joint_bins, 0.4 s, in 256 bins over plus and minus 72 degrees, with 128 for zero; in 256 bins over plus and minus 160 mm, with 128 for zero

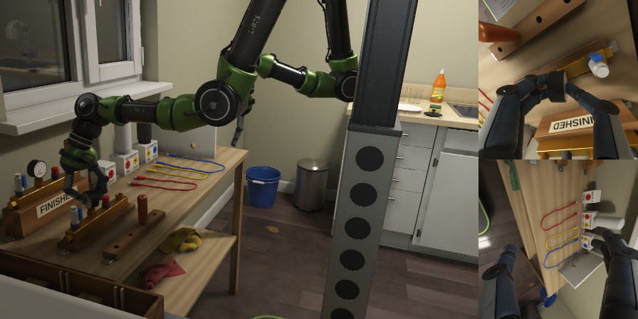R joints -31 -24 132 2 -111 31, 352 -107 1048, 61 0 -80, 80 0 61, 126, tips 0 -75 146, 12 74 147, -12 74 147. L joints 1 15 71 -26 -71 -119, 572 257 911, -10 -15 -98, 53 83 -18, 17, tips 0 17 144, 12 -20 146, -12 -14 144. Torso joints 813. Base. Camera -87 1045 1377, 28 -90 -34, -95 -32 5

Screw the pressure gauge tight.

128 128 128 128 128 128 255 128 128 128 128 128 128 128 128 128 132 126 130 159 142 60 4 128 121 122 128 134 125 128 134 124 128 128 128 128
